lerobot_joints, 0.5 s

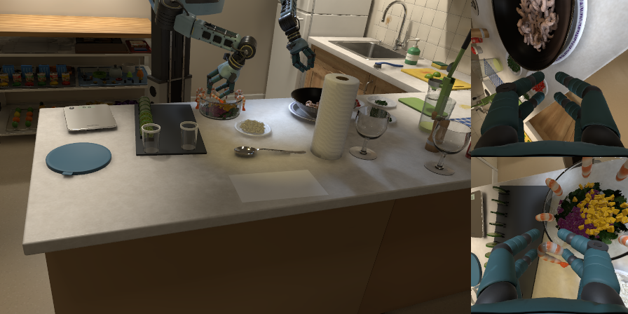R joints 67 26 -86 65 84 -106 -25, 444 -202 1035, -49 -20 -85, 31 87 -38, 25, tips 18 -21 130, 19 20 130, -19 27 131, -19 -27 131. L joints 70 70 -96 118 34 -59 77, 511 308 1073, 57 12 -81, -80 -13 -58, 15, tips 19 16 131, 19 -15 131, -19 -16 131, -19 15 131. Torso joints 914. Base. Camera 1549 -1264 1570, -59 65 -47, 71 70 9
{"right_j1.pos": 67.2, "right_j2.pos": 25.7, "right_j3.pos": -86.0, "right_j4.pos": 65.0, "right_j5.pos": 83.8, "right_j6.pos": -106.4, "right_j7.pos": -25.1, "right_grip.pos": 22, "right_thumb_x.pos": 18.5, "right_thumb_y.pos": -21.1, "right_thumb_z.pos": 130.4, "right_index_x.pos": 18.6, "right_index_y.pos": 19.6, "right_index_z.pos": 130.1, "right_middle_x.pos": -18.6, "right_middle_y.pos": 26.7, "right_middle_z.pos": 131.1, "right_ring_x.pos": -18.6, "right_ring_y.pos": -27.3, "right_ring_z.pos": 131.1, "left_j1.pos": 69.6, "left_j2.pos": 70.3, "left_j3.pos": -95.7, "left_j4.pos": 117.8, "left_j5.pos": 34.3, "left_j6.pos": -59.4, "left_j7.pos": 76.8, "left_grip.pos": 13, "left_thumb_x.pos": 18.5, "left_thumb_y.pos": 15.7, "left_thumb_z.pos": 131.1, "left_index_x.pos": 18.6, "left_index_y.pos": -15.1, "left_index_z.pos": 131.2, "left_middle_x.pos": -18.6, "left_middle_y.pos": -15.7, "left_middle_z.pos": 131.0, "left_ring_x.pos": -18.6, "left_ring_y.pos": 15.3, "left_ring_z.pos": 130.8, "t1.pos": 913.6, "forward.pos": 0.0, "left.pos": 0.0, "turn_left.pos": 0.0}

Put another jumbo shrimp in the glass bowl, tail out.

{"right_j1.pos": 64.7, "right_j2.pos": 23.8, "right_j3.pos": -86.6, "right_j4.pos": 61.7, "right_j5.pos": 82.2, "right_j6.pos": -103.2, "right_j7.pos": -26.5, "right_grip.pos": 22, "right_thumb_x.pos": 18.5, "right_thumb_y.pos": -21.0, "right_thumb_z.pos": 130.4, "right_index_x.pos": 18.6, "right_index_y.pos": 19.5, "right_index_z.pos": 130.2, "right_middle_x.pos": -18.6, "right_middle_y.pos": 20.7, "right_middle_z.pos": 129.9, "right_ring_x.pos": -18.6, "right_ring_y.pos": -21.3, "right_ring_z.pos": 129.8, "left_j1.pos": 69.6, "left_j2.pos": 70.3, "left_j3.pos": -95.7, "left_j4.pos": 117.8, "left_j5.pos": 34.3, "left_j6.pos": -59.3, "left_j7.pos": 76.8, "left_grip.pos": 13, "left_thumb_x.pos": 18.5, "left_thumb_y.pos": 16.0, "left_thumb_z.pos": 131.2, "left_index_x.pos": 18.6, "left_index_y.pos": -15.5, "left_index_z.pos": 131.0, "left_middle_x.pos": -18.6, "left_middle_y.pos": -15.8, "left_middle_z.pos": 130.9, "left_ring_x.pos": -18.6, "left_ring_y.pos": 15.7, "left_ring_z.pos": 130.7, "t1.pos": 913.7, "forward.pos": 0.1, "left.pos": 0.1, "turn_left.pos": 0.0}
